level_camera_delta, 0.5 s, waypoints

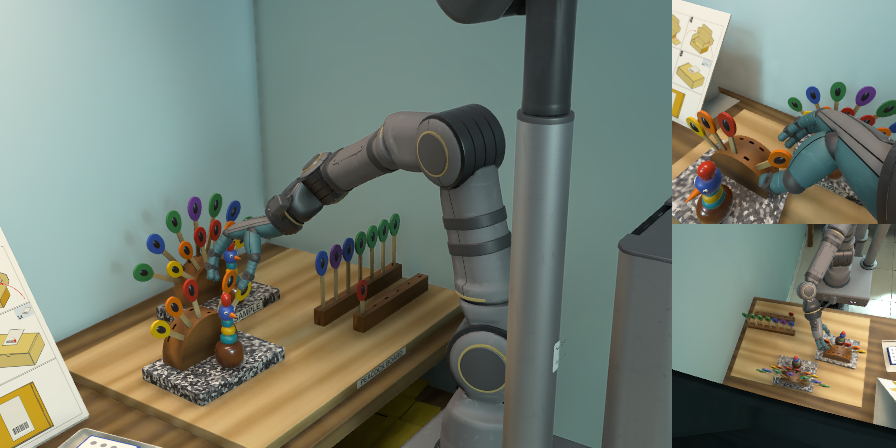R -179 570 1299, -34 85 -40, -80 -4 60, 47, tips 12 10 104, 18 69 105, 4 69 105. Base. Camera 717, -1 35 94, 100 2 0

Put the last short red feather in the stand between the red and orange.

R524469518501500500501t500500500i500500500m500500499 B500500500
